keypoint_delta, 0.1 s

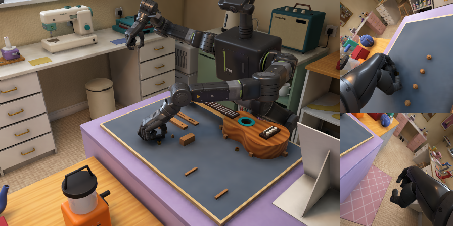R -176 508 1490, 0 100 0, -76 0 -65, 10, tips 18 29 107, 18 65 107, 6 44 74, -10 40 66, -22 39 59. L -72 674 942, 0 100 0, 99 0 12, 10, tips 18 -29 106, 18 -65 108, 6 -43 74, -10 -40 66, -21 -39 59. Base. Camera 686, 0 51 86, 100 1 0

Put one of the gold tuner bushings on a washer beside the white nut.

R500500500503500503496500497t500500499i500500500m500500500r500500500l500500499 L500500500492500499508500501t500495500i501506500m499499499r500500500l500500500 B500500500
